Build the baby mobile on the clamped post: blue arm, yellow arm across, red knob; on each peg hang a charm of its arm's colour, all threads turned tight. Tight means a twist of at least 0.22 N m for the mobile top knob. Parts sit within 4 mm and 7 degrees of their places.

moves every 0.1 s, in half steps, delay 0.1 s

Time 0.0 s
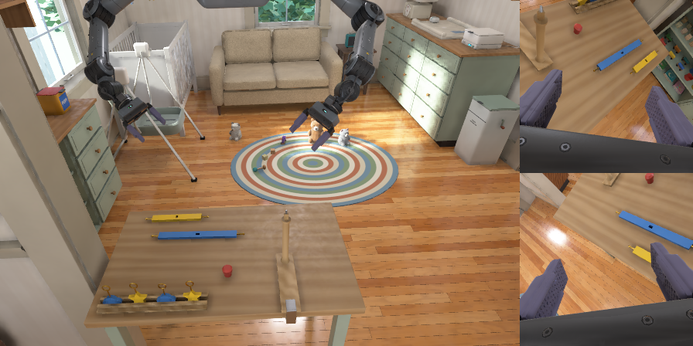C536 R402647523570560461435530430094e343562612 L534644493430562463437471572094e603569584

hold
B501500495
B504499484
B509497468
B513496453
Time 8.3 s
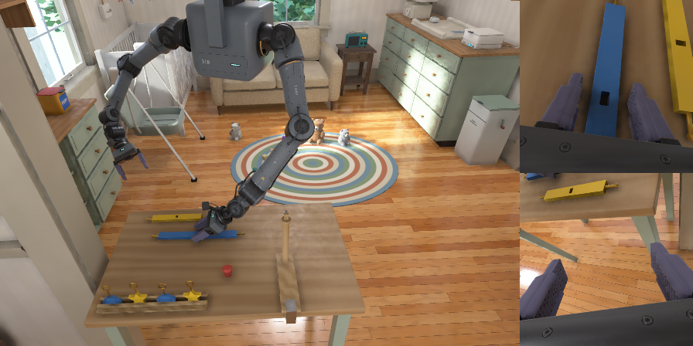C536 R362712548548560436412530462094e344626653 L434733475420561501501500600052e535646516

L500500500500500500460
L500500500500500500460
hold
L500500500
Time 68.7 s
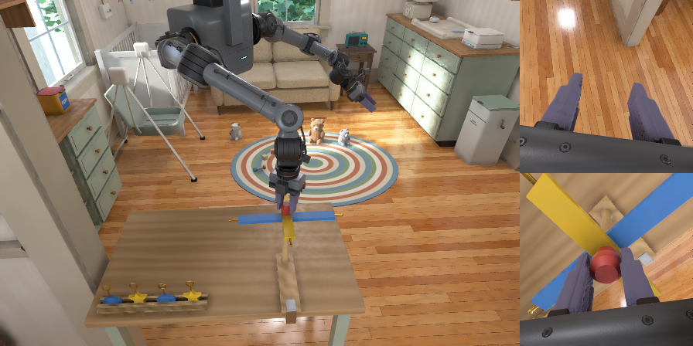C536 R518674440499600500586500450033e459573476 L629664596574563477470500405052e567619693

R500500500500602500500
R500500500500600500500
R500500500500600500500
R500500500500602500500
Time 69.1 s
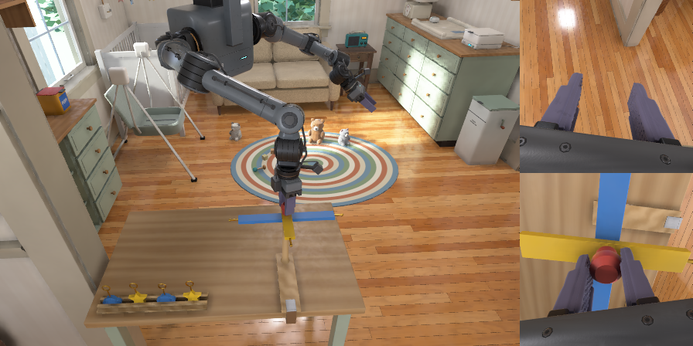C536 R518674440499600500523500403033e458578475 L629664596574563477470500405052e567619693

R501500501499602499500
R500500500499602499500
R500500500500602500500e499508499
R500500500499600501500e504500501
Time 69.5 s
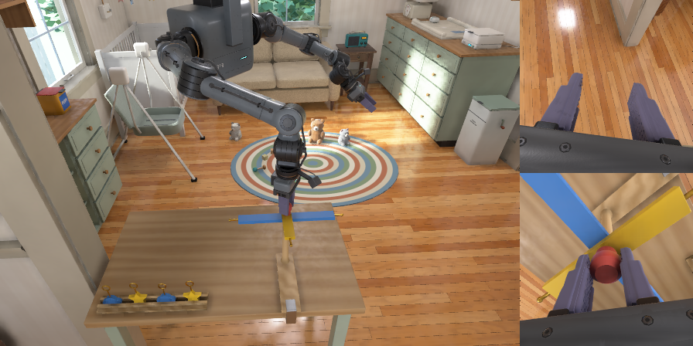C536 R518674440500600500447500415033e457582475 L629664596574563477470500405052e567619693

R501500501499600501500e504498501
R501500501499602501500e503496500
R501500501499602501500 Le503496500
R501500501499602501500e503498500
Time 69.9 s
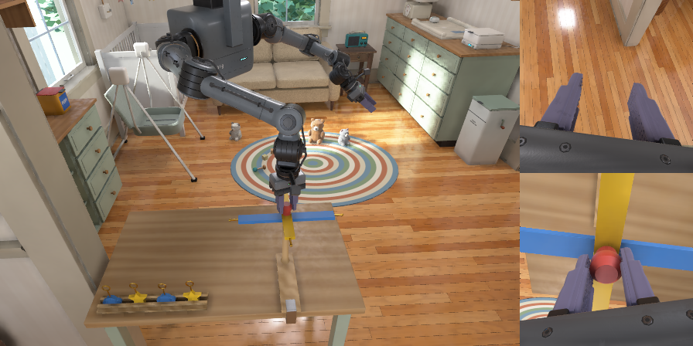C536 R518674440500600500403500476033e457582475 L629665596574563477470500405052e567620693

R501500501499602501500 Le500494500
R501500501499602501500e503500500
R501500501500602500500 Le499494501
R501500501500600500500e501500499
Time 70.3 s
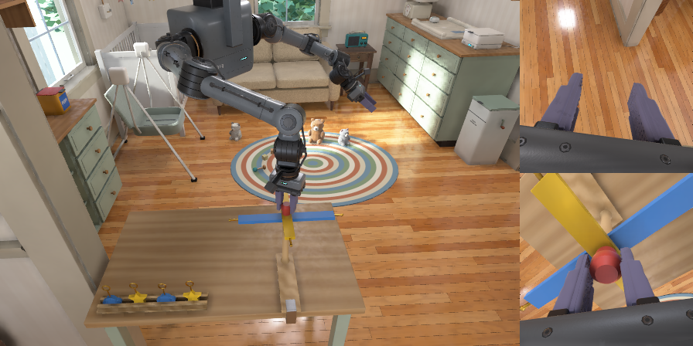C536 R518674440499600500414499551033e457582475 L629665596574563477470500405052e567619693

R501500501500602500500
R501500501500602500500e500504497
R501500501500602500500e501494499
R501500501499602501500
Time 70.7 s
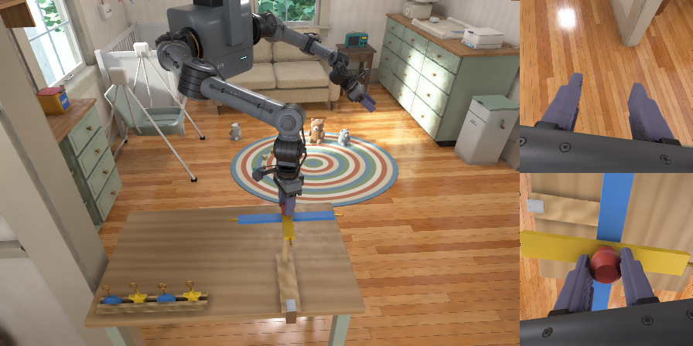C536 R518674440499600500474500597033e457583475 L629665596574563477470500405052e567618693

R501500501499602501500e503500500
R501500501499602499500e496494499
R501500501499600499500
R501500501497600500500e499496499
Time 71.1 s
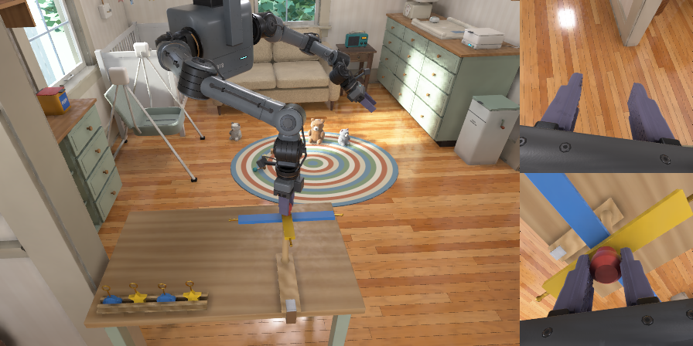C536 R518674440500600500550500587033e457582475 L629664596574563477470500405052e567618693

R501500501499602501500
R501500501500598500510
R501500501500574500500
R500500500500546500500
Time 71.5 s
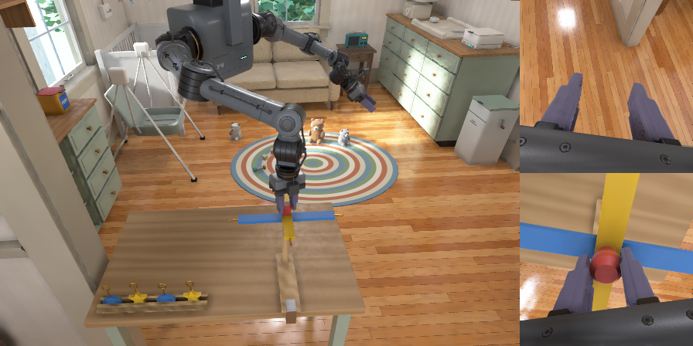C536 R518674440500600500595500531033e457584474 L629664596574563477470500405052e567618693

R500500500500524500500
hold
hold
hold
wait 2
